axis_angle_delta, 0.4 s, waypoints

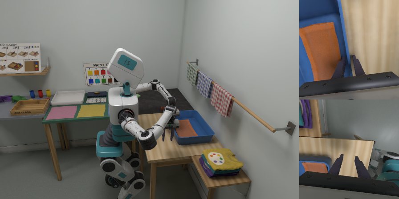R 330 -271 132, 1 14 -99, -100 9 0, 47. L 442 -14 47, 9 0 -100, -100 1 -9, 28. Base. Camera -34 -1416 1024, 18 88 -44, 98 -18 2

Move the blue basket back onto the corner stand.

right position: 0.0 0.0 0.0
left position: 0.0 0.0 0.0; gripper: 1.2
base: 0.0 0.0 0.0
